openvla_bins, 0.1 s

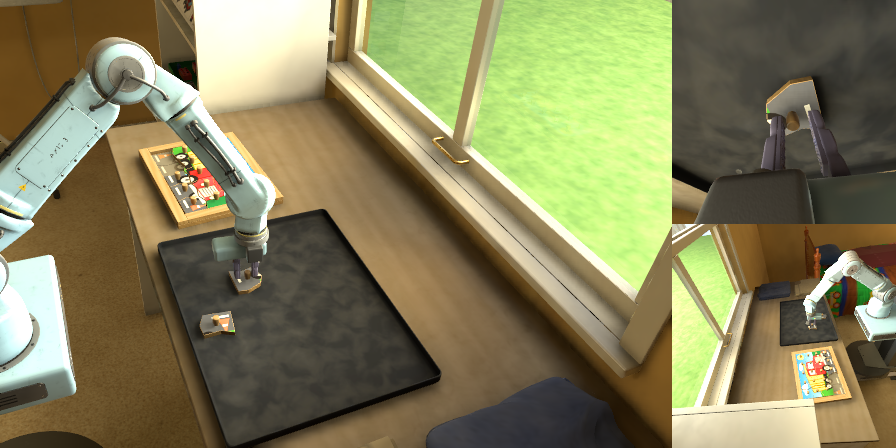R -178 98 1320, -7 79 61, -96 12 -27, 25. Base. Camera 1689, 7 -79 -61

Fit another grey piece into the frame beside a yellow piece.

127 129 129 128 128 128 88 128 128 128
